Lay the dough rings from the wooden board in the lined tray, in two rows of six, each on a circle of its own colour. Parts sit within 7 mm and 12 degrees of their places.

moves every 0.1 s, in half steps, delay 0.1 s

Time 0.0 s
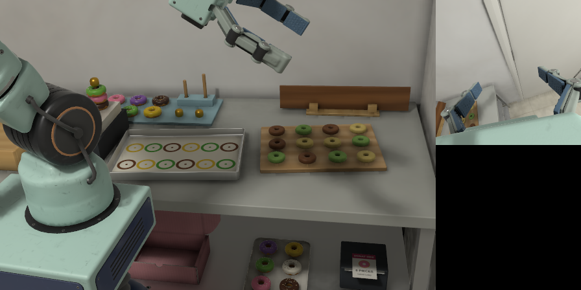C529 R522565427581553475470502405138e404507385

hold
E504510
E513534
E526568
E538598
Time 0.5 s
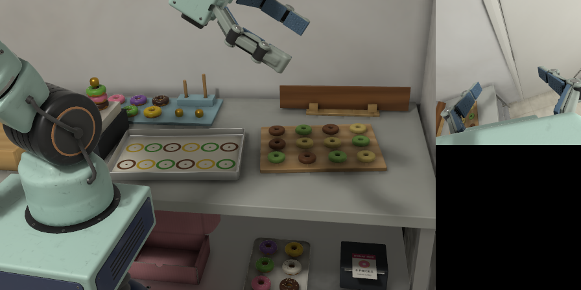C529 R522565427581553475470502405138e404507385

E544616
E544615
E537598
E525565
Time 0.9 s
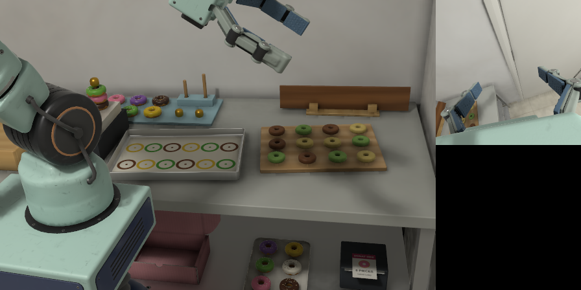C529 R522565427581553475470502405138e404507385

hold
hold
hold
hold
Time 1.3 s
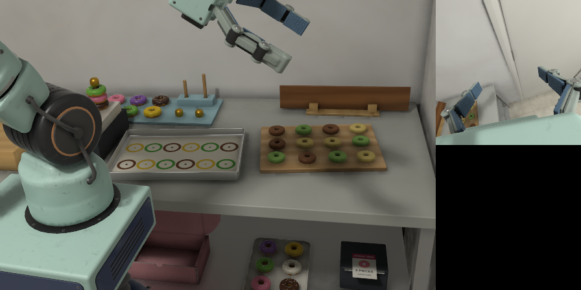C529 R522565427581553475470502405138e404507385

hold
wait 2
Re511502490
Re522504477
Re530504471
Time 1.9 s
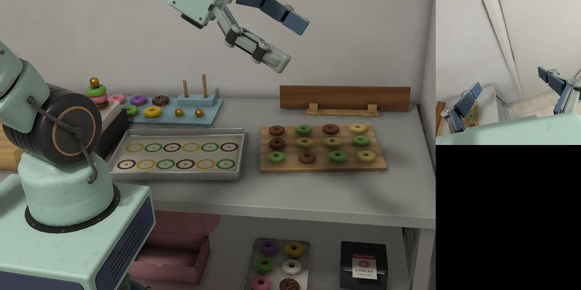C529 R522565427581553475470502405138e406507383

Re533504469
Re533506469
R499502503500500500460e532506474
R500508513498496501460e526500489
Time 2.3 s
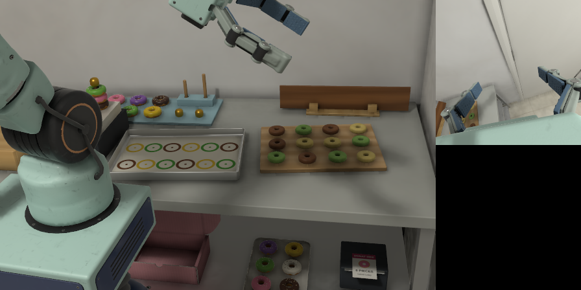C529 R522565427581553476470502405138e413509376

R500518530497492504460
R501534554497484508460
R500546574497476511460
R500556586497472511460
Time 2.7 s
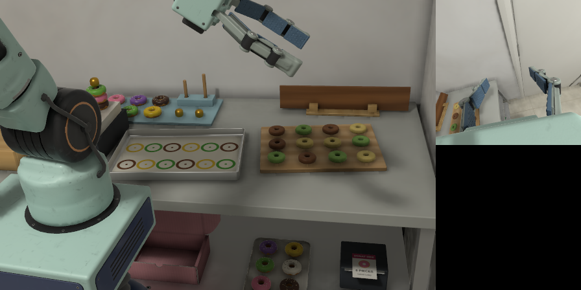C529 R522572438581556484481498402090e419505380

R499562593497470511461
R499564598496468513500
R498566596495468516500e545476560
R500566595497466515500e553480558
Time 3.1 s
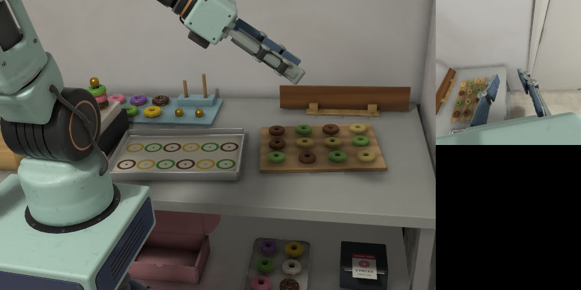C529 R521586459577564499504494400051e428499394

R499566593496466513500e554484560
R499568593496464513500e549486569
R499570593497464515500e537490580
R500570590497464515500e517492602
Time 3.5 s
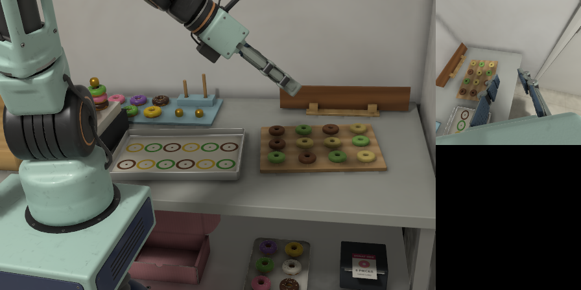C529 R521601479568572515529492405051e438496410

R499570589497464515500e498496623
R498570587495462516500
R499568580494464514500
R500552561498472510500
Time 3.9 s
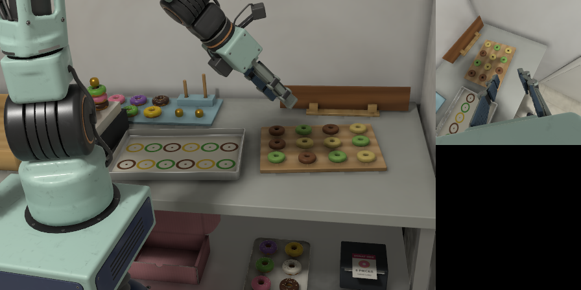C529 R521616497554579527554492416051e438497438

R500538543500480509500
R501530533499484507500
R503530532497484508500
R499534537497482508500
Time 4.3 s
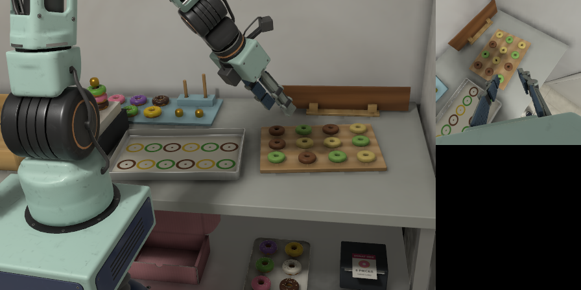C529 R520624506546583533565494424051e446500445

R500538538498480510500
R497542542498478510500
R500542543498478510500e580526499
R496544545498478510500
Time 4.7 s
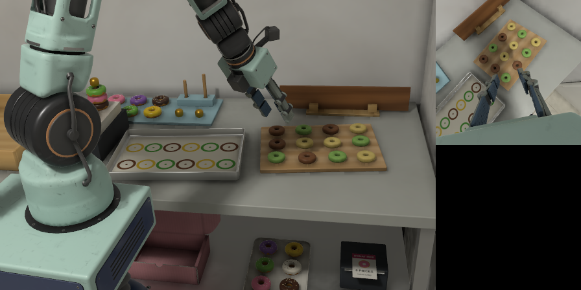C529 R520633514535586537576496435051e462504445

R498540539498480510500
R499530528499484507500
R499516516500490504500
hold
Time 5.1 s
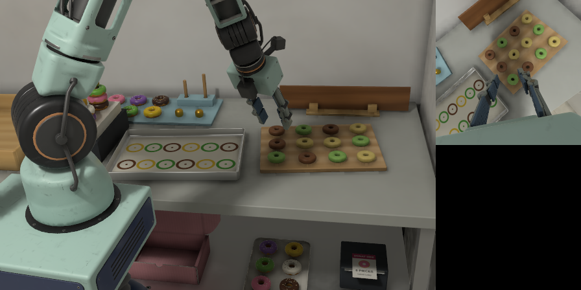C529 R520639521526588539583500444051e476510444

R501502502
hold
hold
R499508498
R501520497500502500500
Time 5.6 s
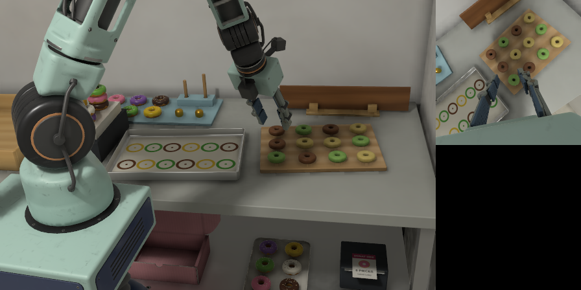C529 R520640521526588539583500445051e476511444

R503538496500504500500
R502552495500504500500
R502552495500504500500
R503542494499506498500
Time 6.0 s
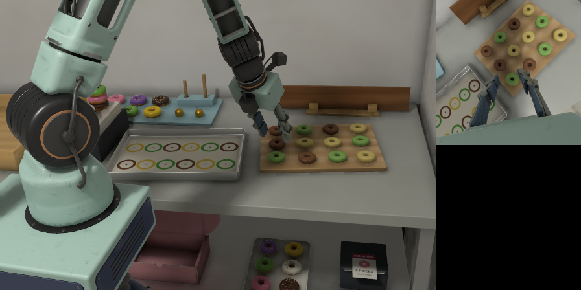C529 R520650520526588539582501442051e473514456

R504530495
R504518498
R503508496
hold
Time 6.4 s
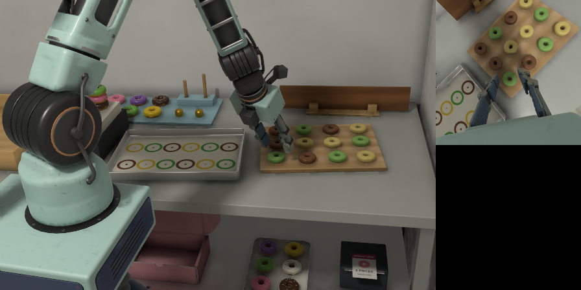C529 R521655519528588538581500441051e471516464

hold
hold
R498514501
R498524501
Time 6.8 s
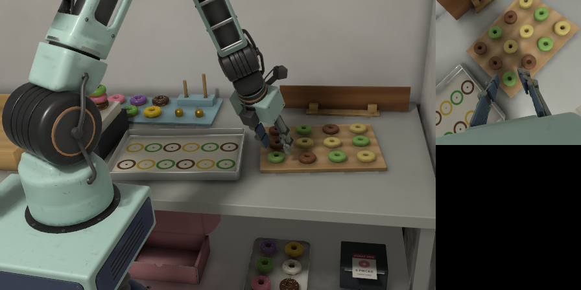C529 R521656519528588538581500441051e470517465

R499526503
R500520500
R500512500
hold
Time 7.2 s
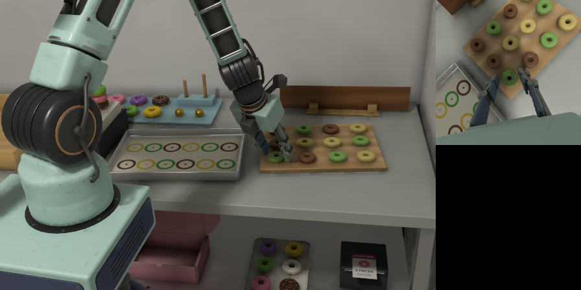C529 R521660519528588538581500441051e470520470

hold
R499500498500500500485
hold
hold
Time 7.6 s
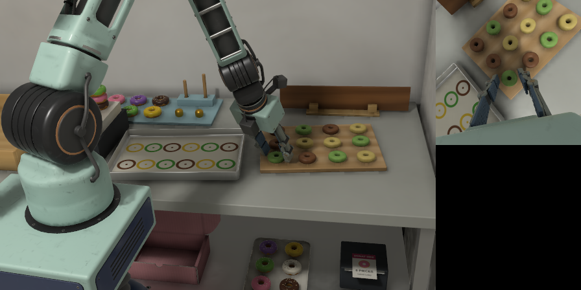C529 R521660519528588538581500441044e469520470

hold
hold
hold
hold
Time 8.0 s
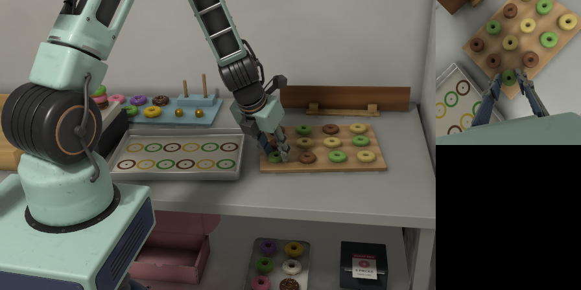C529 R521660519528588538581500441038e469520470

hold
R500488500
R496474502
R480460508
R457456518500498500500
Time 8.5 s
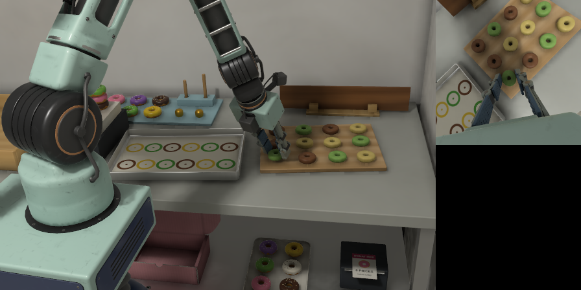C529 R520656520528588538581500441037e468516466

R429464528500492500500
R409480534500488500500
R399492539500484500500
R399496539500480500500
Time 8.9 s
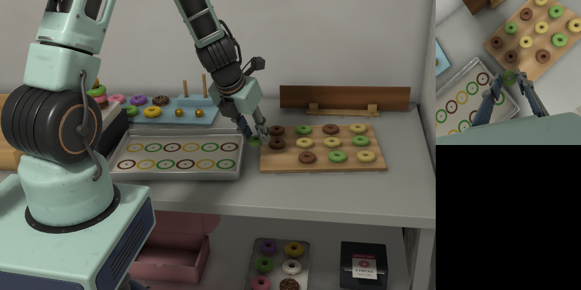C529 R504650526525588540584500446037e455512467

R400500538500480500500
R400500537500480500500
R396500538500478500500
R400500538501478502500
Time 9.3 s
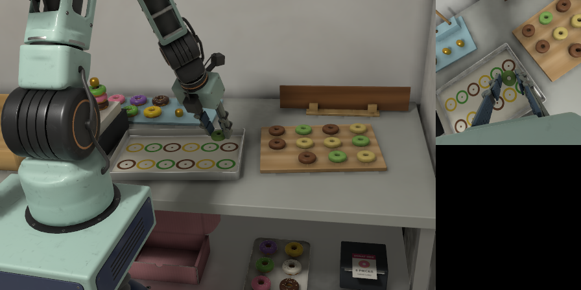C529 R481649534519588543592499460037e442511470

R399502539499480503500
R400504538498480501500
R404510536500480500500
R411516533501480502500e465514518
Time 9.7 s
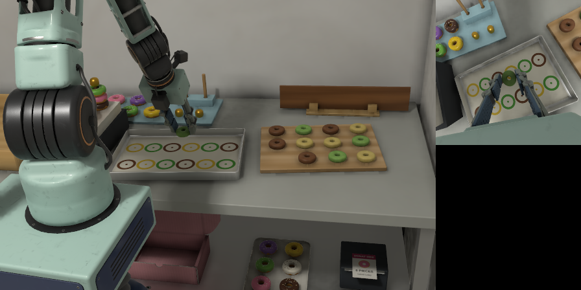C529 R460650542512589545597500474037e433512473

R428520526501482502500e474516520
R448522521500484500500e478518523
R464522514500488500500e484516522
R479518507e490514516
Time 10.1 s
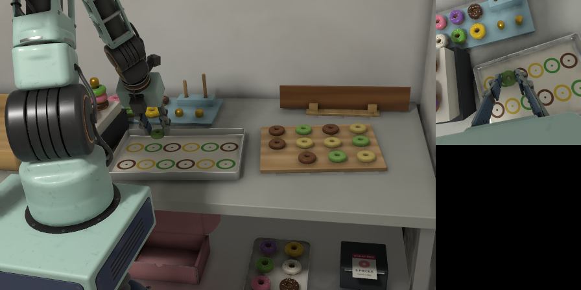C529 R445654547506589546599500487037e427516477

R492510502501498502500e497508508
Re501502502
hold
hold
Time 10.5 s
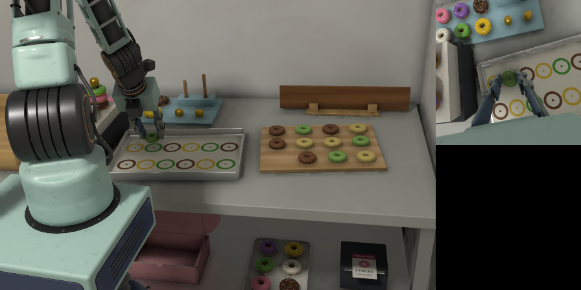C529 R443656548505588546599500488037e427516478

R499514498
R498528496
R499530498e484522522
R500522500501500497515e489518517
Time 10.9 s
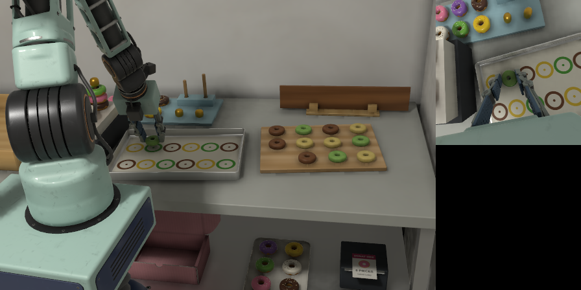C529 R443660547505589546599501488037e425520481

R502512499e494510510
R499504498500500500500e497504504
hold
R500502500
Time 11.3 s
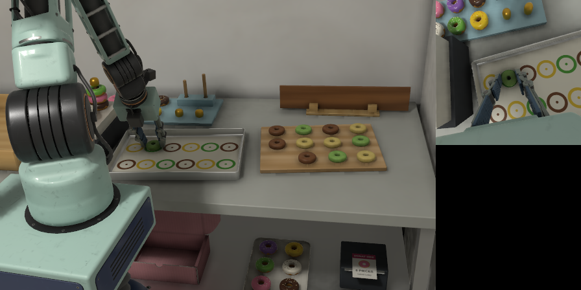C529 R443662547506588547599500488037e424521483

hold
hold
hold
hold
